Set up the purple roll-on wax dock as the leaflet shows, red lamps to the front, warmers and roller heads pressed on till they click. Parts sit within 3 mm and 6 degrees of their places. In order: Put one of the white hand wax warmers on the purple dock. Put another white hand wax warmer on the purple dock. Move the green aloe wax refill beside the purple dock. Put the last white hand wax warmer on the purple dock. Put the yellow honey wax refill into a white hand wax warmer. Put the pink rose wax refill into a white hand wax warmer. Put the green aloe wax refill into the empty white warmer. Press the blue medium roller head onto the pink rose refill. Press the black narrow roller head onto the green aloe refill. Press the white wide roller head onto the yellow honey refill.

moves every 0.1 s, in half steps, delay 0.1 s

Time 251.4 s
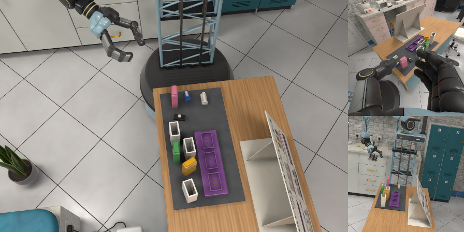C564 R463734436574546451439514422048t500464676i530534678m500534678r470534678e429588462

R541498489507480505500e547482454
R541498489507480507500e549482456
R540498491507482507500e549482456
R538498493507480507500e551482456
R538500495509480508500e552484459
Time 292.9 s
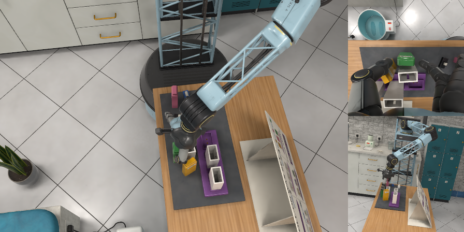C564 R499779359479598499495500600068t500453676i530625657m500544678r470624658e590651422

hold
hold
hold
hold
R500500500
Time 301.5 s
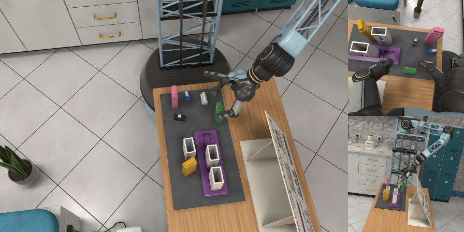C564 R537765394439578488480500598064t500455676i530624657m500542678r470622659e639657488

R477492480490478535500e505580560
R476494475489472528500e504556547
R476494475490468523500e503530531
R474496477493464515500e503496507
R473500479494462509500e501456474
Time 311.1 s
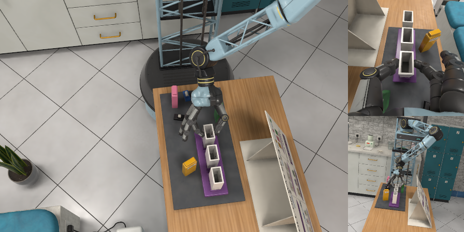C564 R529780375507568427401499489028t500474675i530595676m500525677r470602673e603648431

R500494500
hold
hold
R502498498t500511497m500483495e505504505
R502500498t500501500m500499500e505506505
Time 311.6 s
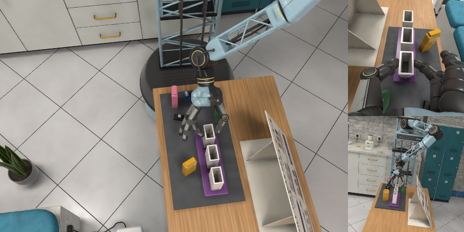C564 R529780375507568427401499489028t500473675i530595676m500525677r470602673e603647432

Rt500499500m500501500e504502503
hold
Rt500499500m500499500
Rt500499500m500499500
Rt500495500i500502499m500503500r500501499
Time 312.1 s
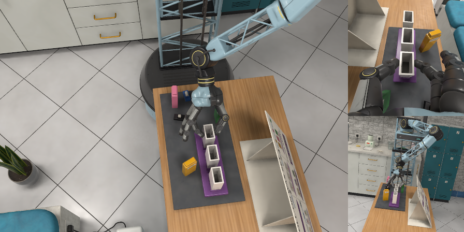C564 R530780375507568427401499489033t500472676i530595676m500528678r470602673e603648432

Rt500490500i500515492m500508499r500512492
Rt500488500i500520488m500513499r500514491
Rt500487500i500520487m500512500r500515489
Rt500491500i500515489r500512491
R498486500500502500500t500505500i500512491m500496500r500510492
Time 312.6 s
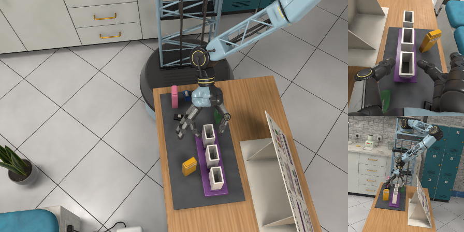C564 R530780375507568427401499489061t500458676i530617663m500542678r470618662e603648432

R495456495500508500500t500505500m500495500
R493430484500518500500e507414507
R489420474502528500500t500504500m500495500e508392514
R486420467504536499500e505386519
R482420462506542499500t500501500m500499500e498382522
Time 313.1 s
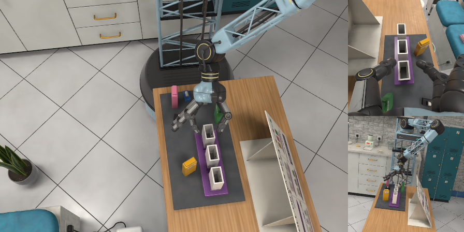C564 R527765370495569428400500507047t500464676i530625657m500535678r470624658e604628434

R482426462506544499500t500505499i500499501m500492499r500499500e497392526
R482436462504542501500t500501500i500500499m500499500r500501499
R484454463504542501500t500503499i500499500m500496499
R483472460504542499500t500500501i500501499m500501501r500505496
R483490460504544499500i500503497e492478501
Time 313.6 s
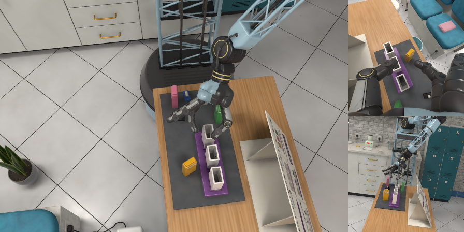C564 R522751361471572437409500542041t500467675i530620661m500531677r470623659e602608438

R481508462506542499500i500503497r500502498
R484526463504542499500i500505496
R483542460504542499500i500503497
R484556463504542499500
R483560460503542496500i500504496
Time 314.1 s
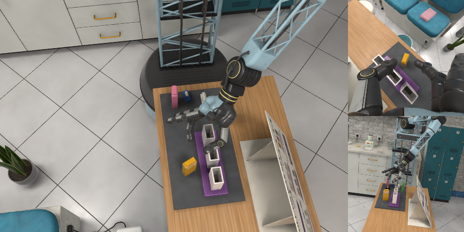C564 R517758352452575454430499572042t500466676i530621661m500532678r470625657e604618436

R486558467503536496500i500503497
R489548474500526498500e514588499
R493536484500516500500
R497522493i500503497
R498506498500502500500
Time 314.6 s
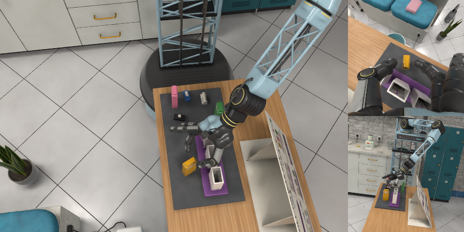C564 R514769346445576466447500585042t500466676i530619662m500532678r470625657e606637435

Ri500503497
Ri500506495
R500500500
Ri500505496
R498502500i500503497
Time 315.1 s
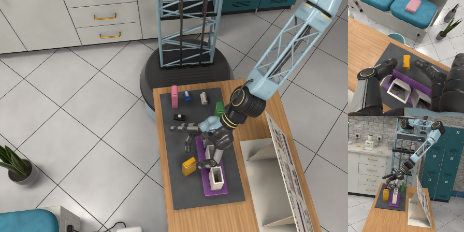C564 R514769346445576466447500585042t500466676i530623658m500532678r470625657e606637435

R494516499
R490532498
R488544498
R489546496
R490540498
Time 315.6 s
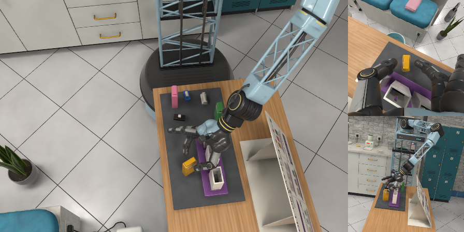C564 R512777346445576466447499585042t500466676i530624657m500532678r470625657e605644433

R494532499
R496520499
hold
hold
hold
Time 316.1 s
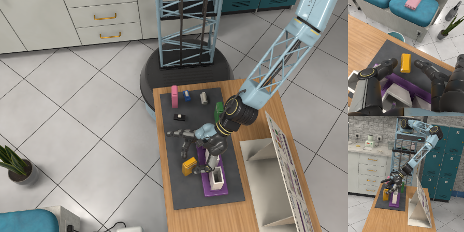C564 R511782345445576466447500585042t500466676i530625657m500532678r470625657e604648432

hold
Rt500504500m500496500
Rt500506500m500494500
Rt500506500
Rt500506500m500494500
Rt500506500m500494500
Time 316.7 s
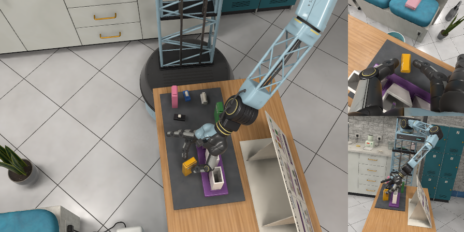C564 R511782345445576466447500585032t500471676i530625657m500526678r470625657e603648432

Rt500506500m500494500
Rt500506500m500494500
Rt500501499m500499499
Rt500504498i500498501m500493497r500498501
Rt500507497i500493506m500488495r500493506
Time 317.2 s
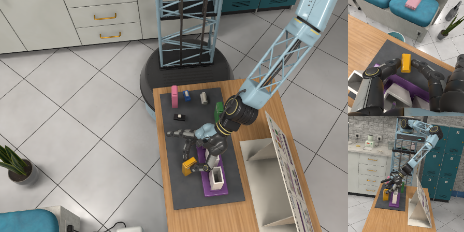C564 R511782345445576466447500585022t500476676i530624657m500522678r470624657e603648432

Rt500510496i500493506m500484494r500493506
Ri500492506m500485495r500492506
R500488498i500492506r500492506
R502462498500498500500t500509497i500492506r500492506
R507434497500492498500i500492505r500492505
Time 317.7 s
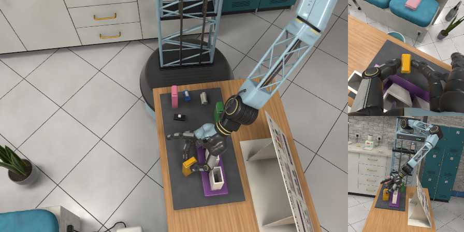C564 R511779345445576465447500585020t500477675i530612666m500520678r470613666e604645432

R511414496500482498500i500492505r500492505
R516408491500474500500i500492505r500492505
R518412489500470500500i500492505r500492505
R522418490500468500500i500492504r500492504e447372490
R518418489500466500500e431370487
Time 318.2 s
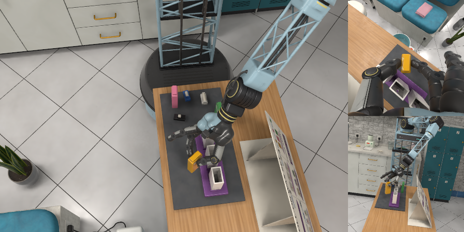C564 R516758343454576454429500571020t500477675i530600674m500520678r470600674e596615430

R520416489500464500500i500496502e422372492
R523424488500462498500i500497501r500497501e414382492
R523438486500462498500e410400492
R521456486500462498500
R523472486500462498500
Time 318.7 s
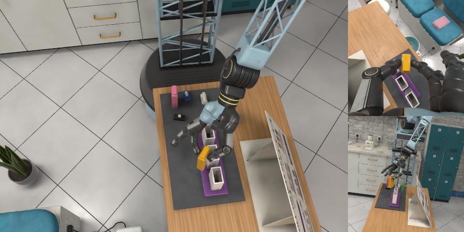C564 R522741339471576442410500545020t500477675i530595676m500520678r470595676e577589429

R523488488500460498500
R523502486498460498500
R521516486498460498500
R523528486500460498500e423508466
R523532486500460498500
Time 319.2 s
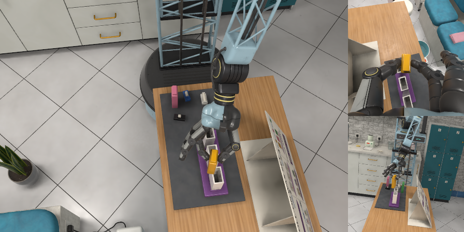C564 R528741335492576435401500512020t500477675i530595676m500520678r470595676e557584423

R523534488500462498500
R516536491500470498500
R509538494500480498500
R507530497500488498500
R502518498
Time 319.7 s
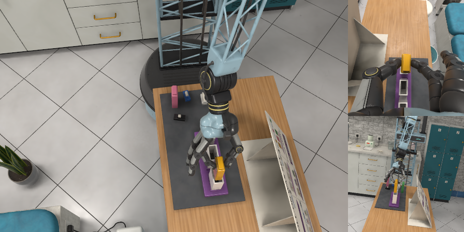C564 R533750333507576435401500489020t500477675i530595676m500520678r470595676e546589416

hold
R498500502
hold
hold
R502504500502502502500
R506508499501502504500
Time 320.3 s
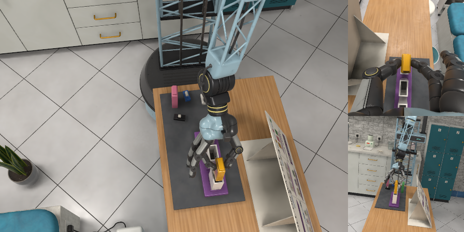C564 R533750333508576435401501489020t500477675i530595676m500520678r470595676e546590416

R506516499
R502522500
R498534502e512530490
R500542500
R502556500
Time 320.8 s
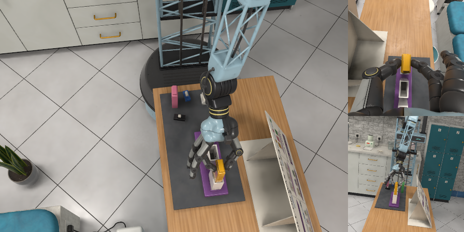C564 R533756333506576435401499489020t500477675i530595676m500520678r470595676e549597414

R500564502
R498562502
R500550500e513548486
R502534500
R502524502
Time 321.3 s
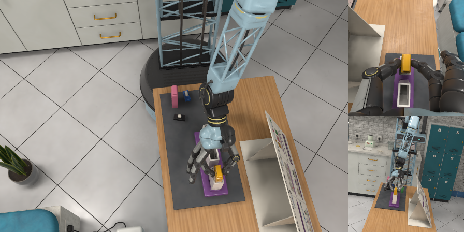C564 R534770333506576435401499489020t500477675i530595676m500520678r470595676e551609409

hold
hold
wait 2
Rt500504499m500492498
Rt500499500m500499500
Rm500501500
